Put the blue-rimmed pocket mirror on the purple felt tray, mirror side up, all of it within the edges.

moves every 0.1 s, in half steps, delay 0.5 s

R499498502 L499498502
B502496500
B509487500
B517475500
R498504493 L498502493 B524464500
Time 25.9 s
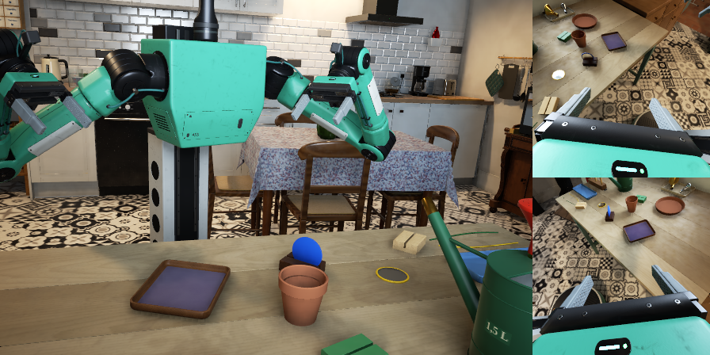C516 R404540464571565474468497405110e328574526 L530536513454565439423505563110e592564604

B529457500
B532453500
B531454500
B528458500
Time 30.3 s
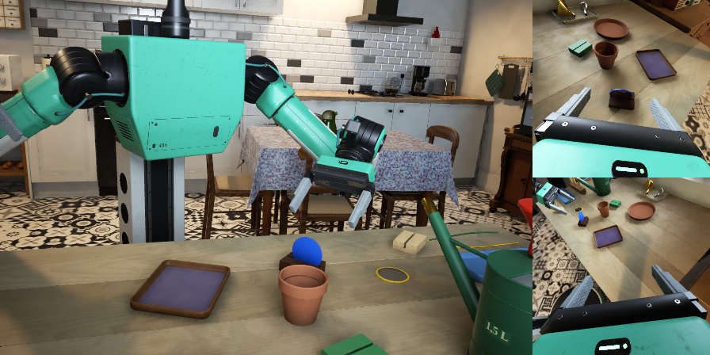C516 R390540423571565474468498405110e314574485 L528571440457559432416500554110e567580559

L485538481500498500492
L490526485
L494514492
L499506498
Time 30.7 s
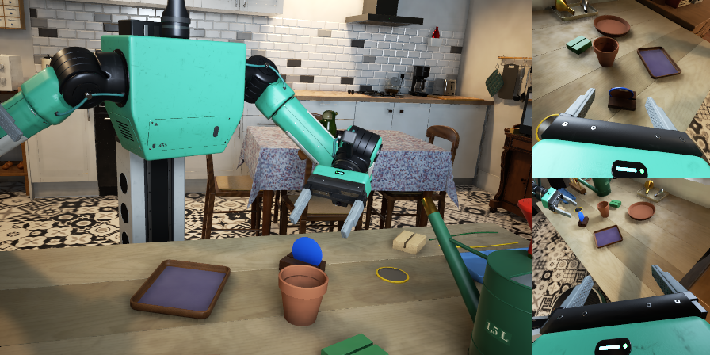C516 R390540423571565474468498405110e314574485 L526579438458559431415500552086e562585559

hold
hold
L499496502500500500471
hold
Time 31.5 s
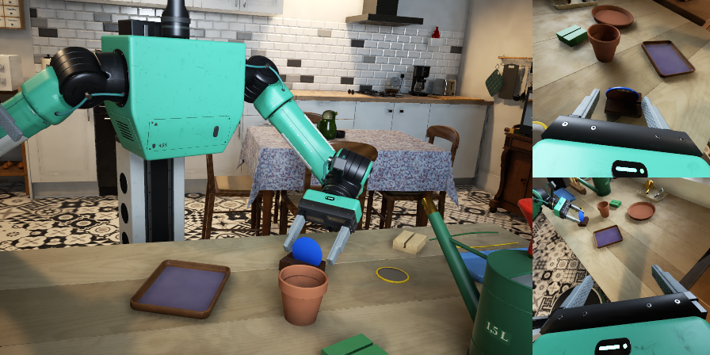C516 R390540423571565474468498405110e314574485 L523587433459559431414500551078e559587557

hold
hold
hold
hold
L501480504
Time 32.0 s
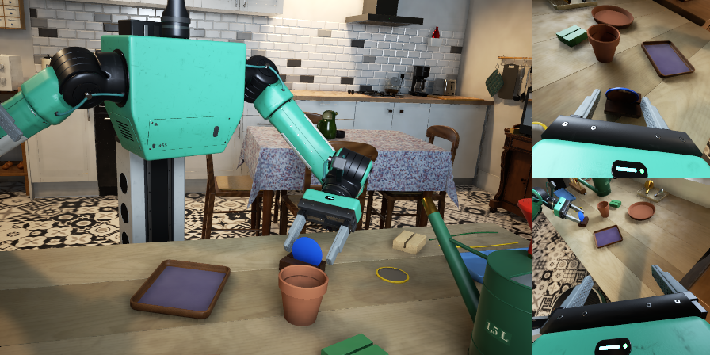C516 R390540423571565474468498405110e314574485 L523587433459559431414500551064e559587557

L499458504498502499500
L494444500498508493500
L487442496498516485500
L479454494498522479500
L477472494496526476500
L475484491494528476500
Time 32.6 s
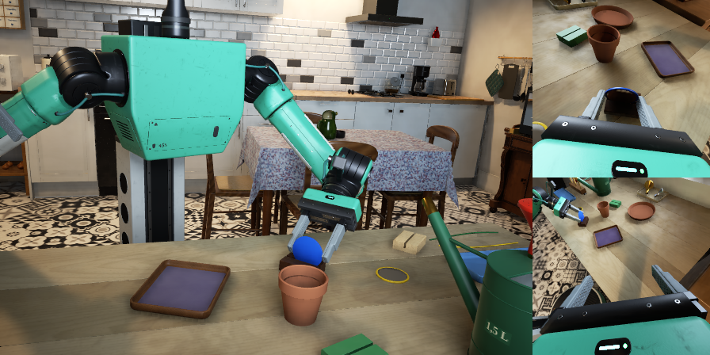C516 R390540423571565474468498405110e314574485 L523586433459559431414500551059e559587557

L475488491494528476500
L474488491497528474500
L473490492497528474500
L474492491495528474500
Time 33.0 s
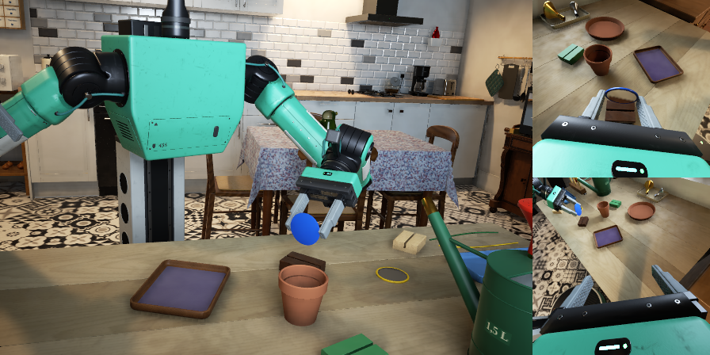C516 R390540422571565474468498405110e314574485 L520575432458562434421509560059e563580550

L474492491494526476500
L474494491496526476500
L474494491497528474500
L472494490497528474500
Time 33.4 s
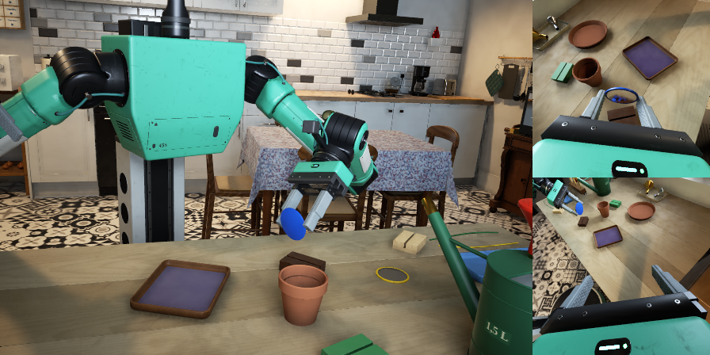C516 R390540423571565474468498405110e314574485 L515572429457568441438525575059e564573542

L472496490495526474500
L474496491494526476500
L474496491496528476500
L472496490497528474500
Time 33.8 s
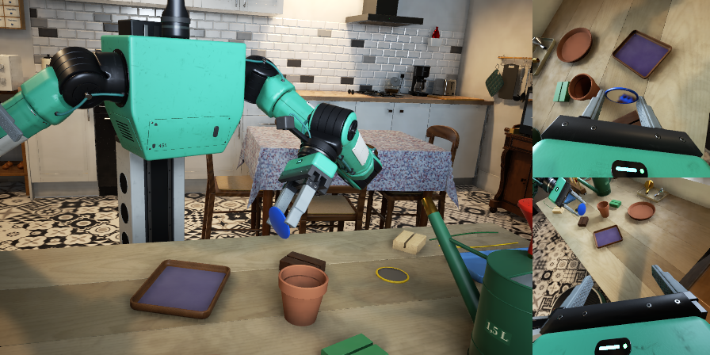C516 R390540423571565474468498405110e314574485 L509571427459575448461537584059e564567534

L472498490497526474500
L472498490494526476500
L472498490494528476500
L474500491497528474500e478478467
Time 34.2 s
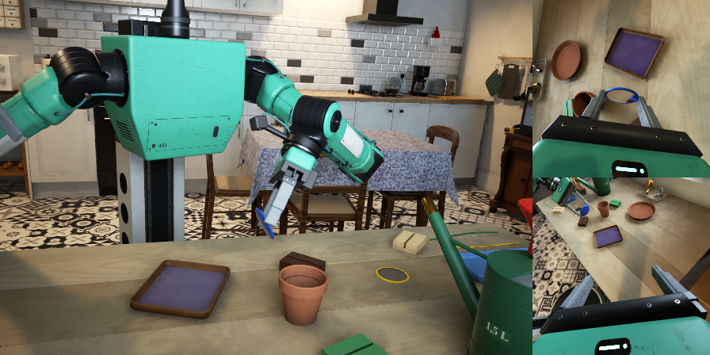C516 R390540422571565474468498405110e314574485 L503571424464581453488545588059e562560526

L472500490497526474500
L472500490494526476500
L472500490494528476500
L473504492496526476500
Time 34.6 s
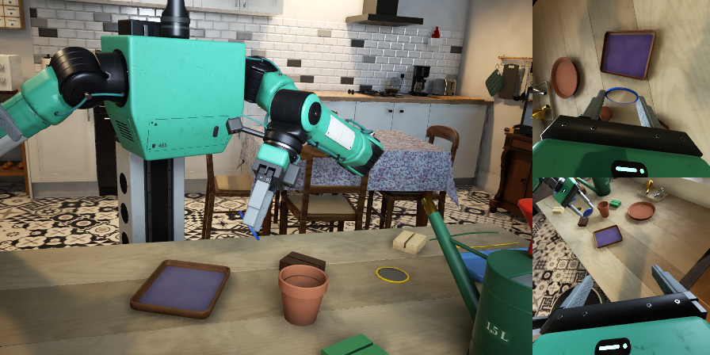C516 R390540422571565474467498405110e314574485 L496571421471586458515547587059e559554518

L474506491497526474500
L474508491495528474500
L474508491495528474500
L475510493496526476500
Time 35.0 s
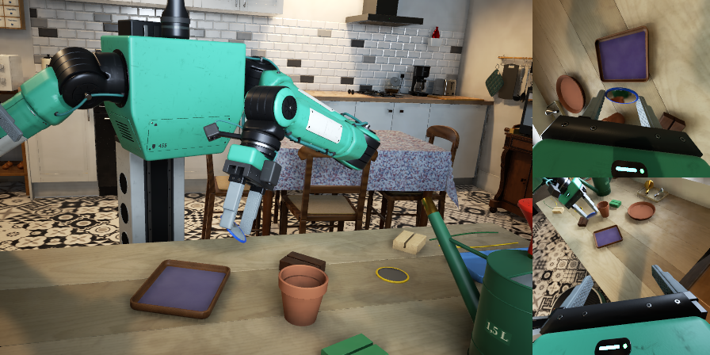C516 R390540422571565474468498405110e314574485 L489571417481590461545544578059e554547510

L475510493496526476500
L477514494494526476500
L479518492495528474500
L483520495497528474500
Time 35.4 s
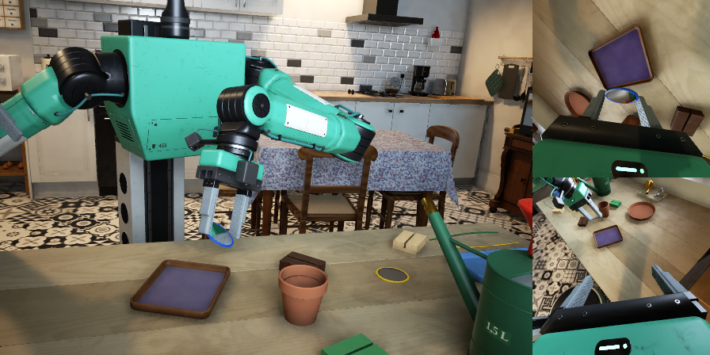C516 R390540422571565474468498405110e314574485 L484573415489592461566536566059e550543505

L483522495496528476500
L487526496494526476500
L488528497496524478500
L494530500498516485500
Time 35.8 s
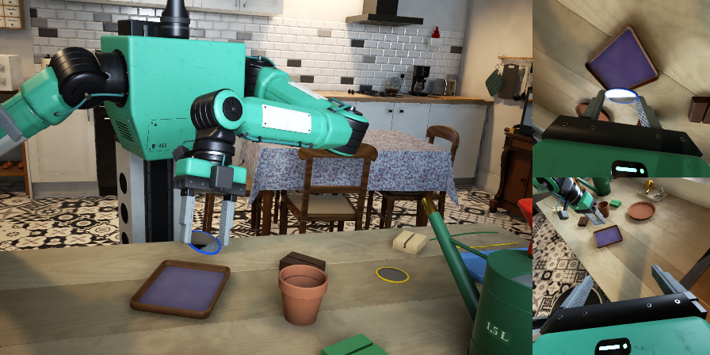C516 R390540423571565474468498405110e314574485 L478576413500591459585522548059e544537499

L498528501498508493500e492518500
L498518501
L499504502
hold
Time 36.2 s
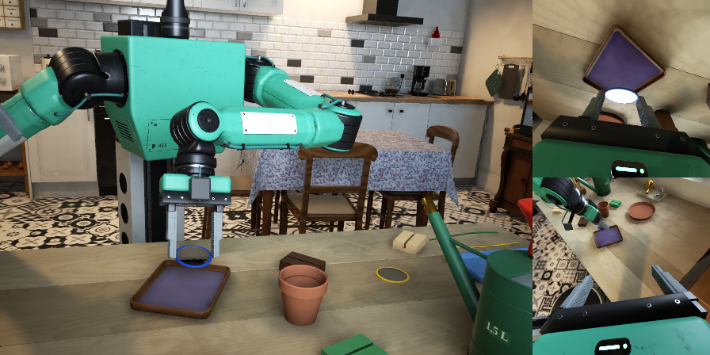C516 R390540423571565474468498405110e314574485 L474582411508589456596505529059e540535497

hold
hold
L499500502502500501500
L496504501506500500500
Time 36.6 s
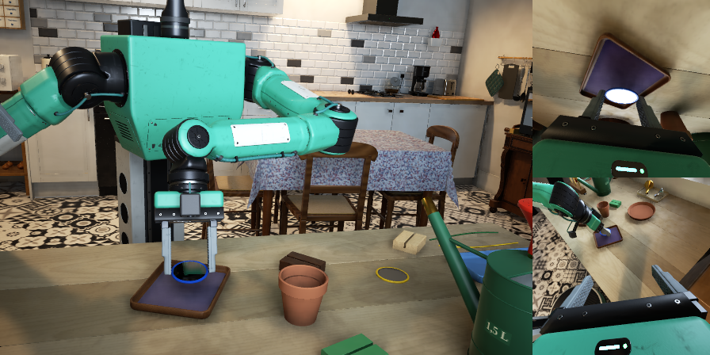C516 R390540423571565474468498405110e314574485 L474588410510588454597501523059e539538497

L494506500506500500500
L494508498506500502500
L496508499506500502500
L498508501506500502500
L498508501
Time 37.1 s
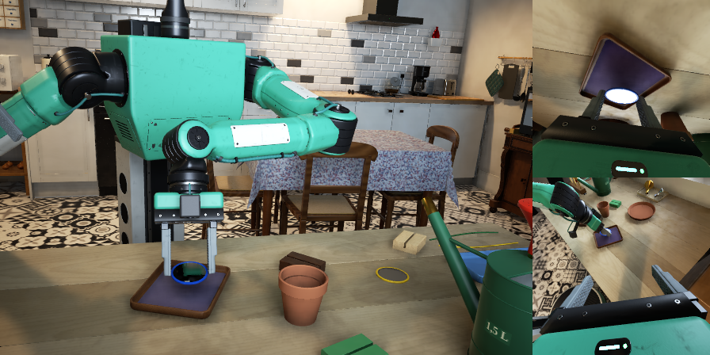C516 R390540423571565474468498405110e314574485 L474588410510589456597500523059e539538497

L498508501
L499508502
L499508502
L501508502
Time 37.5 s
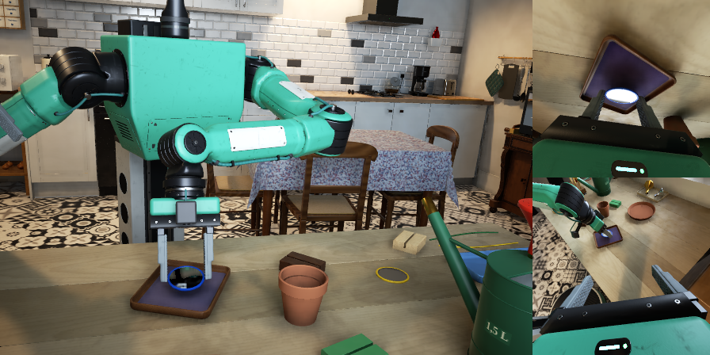C516 R390540422571565474468498405110e314574485 L472590410510591460597500523059e536538495

L501510502
L501512502
L501498502
hold
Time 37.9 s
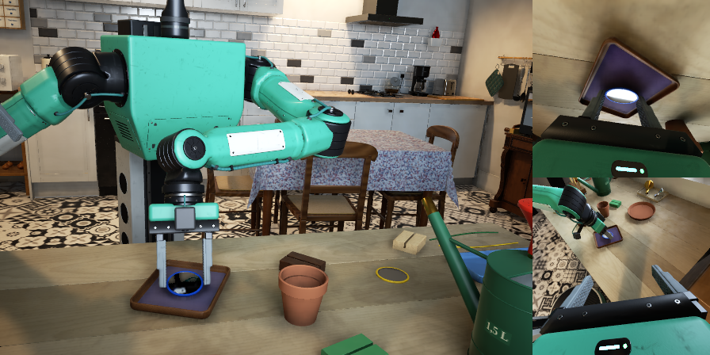C516 R390540423571565474468498405110e314574485 L472593410509592461597500523059e535539495

hold
hold
hold
hold
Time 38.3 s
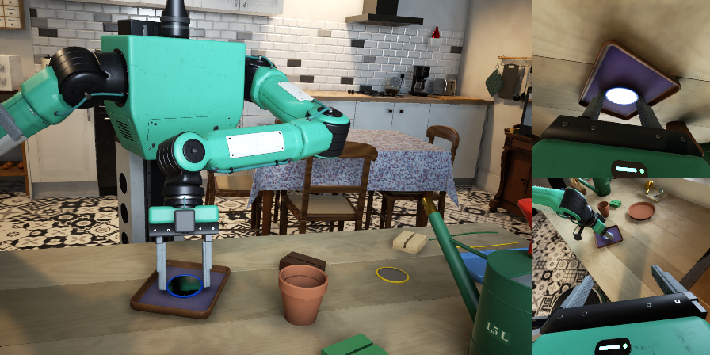C516 R390540423571565474468498405110e314574485 L472593410509591461597500523059e535540495

L499498502500500500510
hold
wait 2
L501494504
L501478504
